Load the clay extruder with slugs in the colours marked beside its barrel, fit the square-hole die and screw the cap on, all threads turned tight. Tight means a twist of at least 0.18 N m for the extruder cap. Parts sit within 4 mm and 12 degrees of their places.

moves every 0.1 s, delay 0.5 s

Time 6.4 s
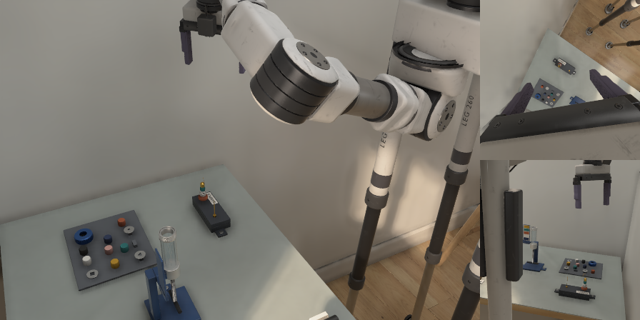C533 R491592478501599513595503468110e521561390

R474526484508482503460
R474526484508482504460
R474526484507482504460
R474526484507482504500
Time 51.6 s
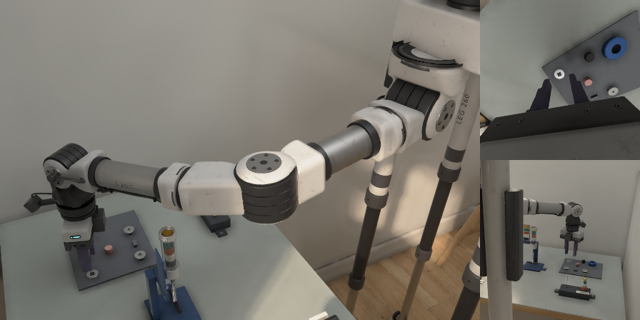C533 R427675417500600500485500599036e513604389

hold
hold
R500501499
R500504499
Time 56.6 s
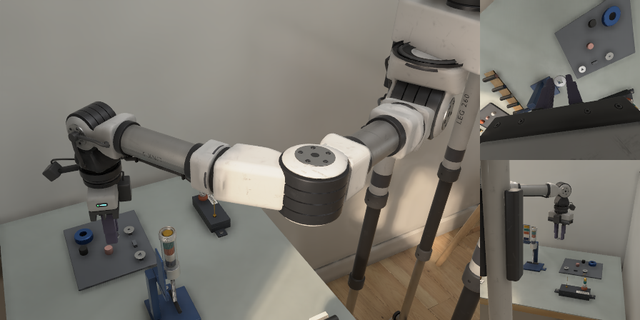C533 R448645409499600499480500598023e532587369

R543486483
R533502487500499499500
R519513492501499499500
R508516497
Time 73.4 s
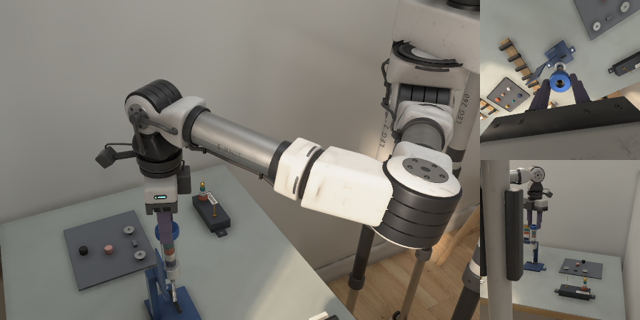C533 R473633396499600500499500600039e554585357

R500500498499558500500
R500500498499559500500
R500500498499559500500e502490500
R500500498499559500500
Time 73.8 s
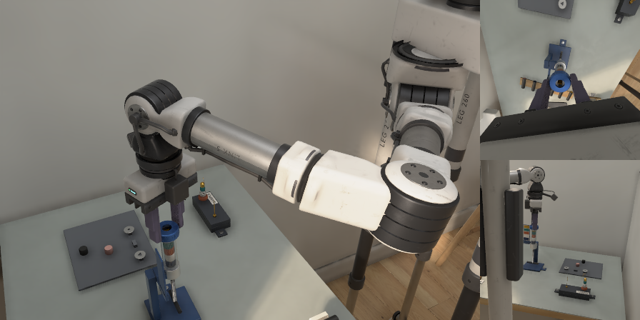C533 R473633396500600500579500561039e554587357

R500500498498559500500
R499500498498559500500
R499500498499559500500
R499500498499559500500
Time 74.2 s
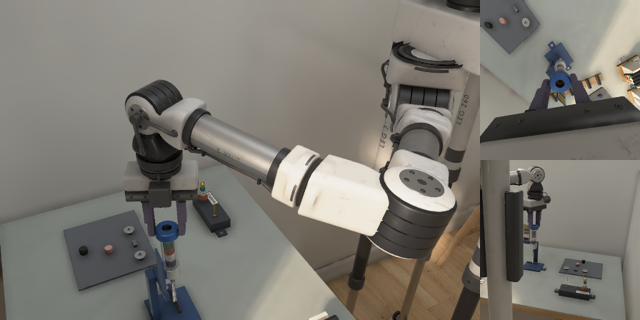C533 R473633396500600501599500484039e554588357

R499501498499555500510
R499500498499536500509
R499500499499515500500
hold
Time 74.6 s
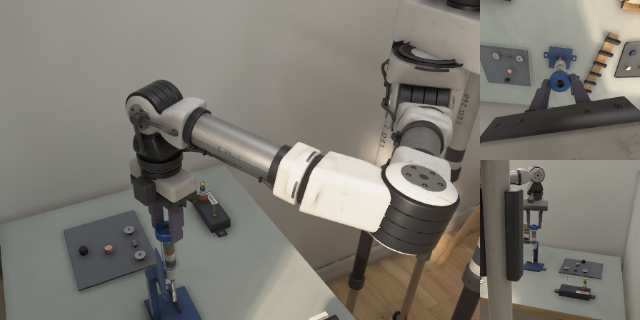C533 R473633396500600501556501417039e554588357

hold
R500500499
R500500500499496500500
R500500500500477500500
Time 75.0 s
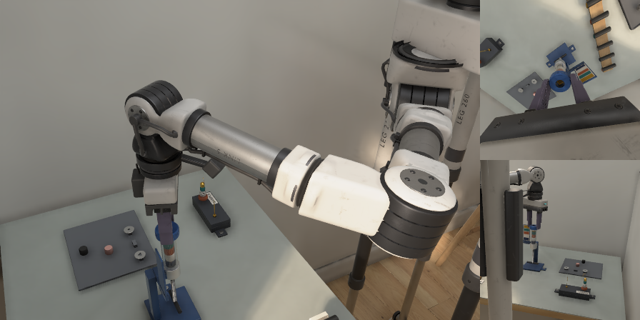C533 R473633396500600501507501400039e554589357

R500500500500456500500
R500500500501444500500
R500500500501442501500
R500500500501442501500e501497500
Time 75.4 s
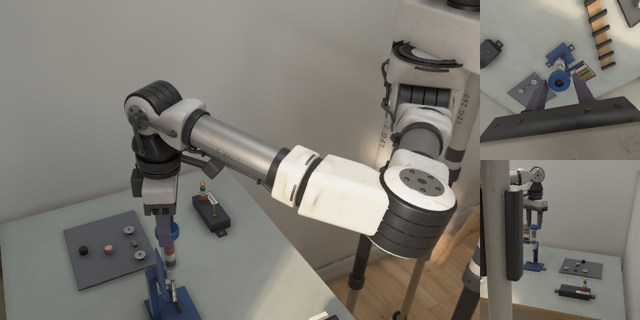C533 R473633395500600500508500400048e554589357

R500500500500441500500
R500500500501441500500
R500500500501441500500
R501500500501442500500
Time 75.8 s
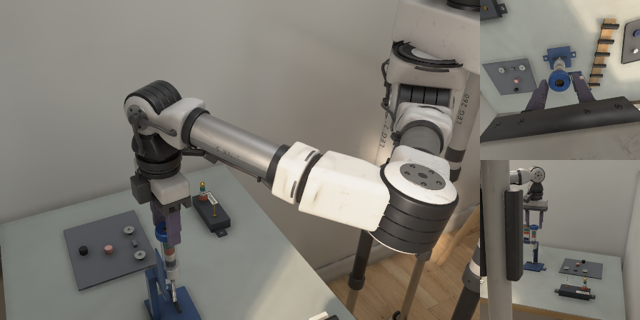C533 R473633395500600500569500428048e554586357

R500500500500442500500
R500500500500442501500e501496500
R500500500500441501500
R500500500501441501500
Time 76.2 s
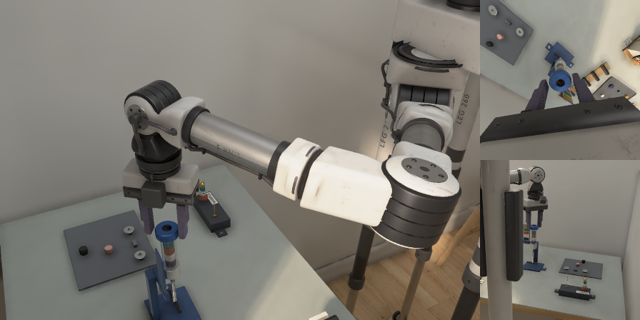C533 R473633395500600500600500501048e555584357

R500500501501441500500
R500500501501442500500
R500500500500442500500
R500500500500442500500
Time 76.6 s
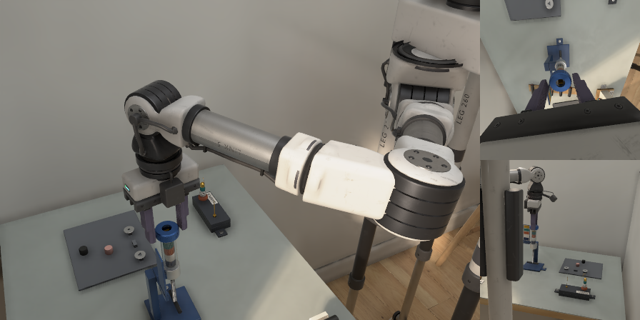C533 R473633395500600500568501573048e555582357

R500500500501441500500
R500500500501441501500
R500500500500441501500e503492501
R500500500500442500500
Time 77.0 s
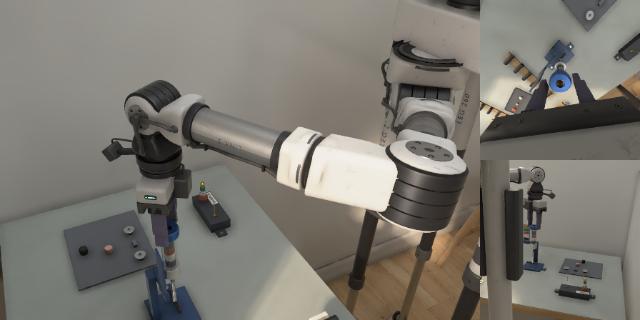C533 R473633395500600500504500600048e555579357

R500500501501442500500
R500500500501442500500
R500500500500445500500
R499500500500464500500
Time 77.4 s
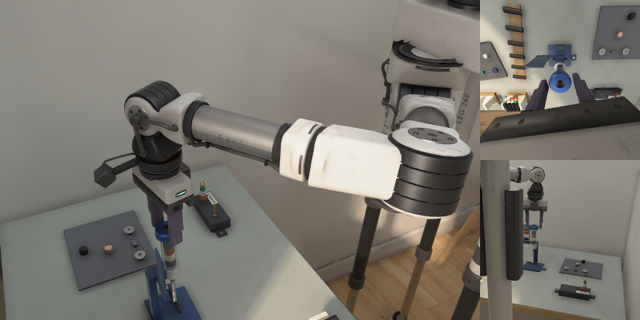C533 R473633395500600500430500571048e556575358

R500500501500485500500
R500500500
R500500499500500500477
hold
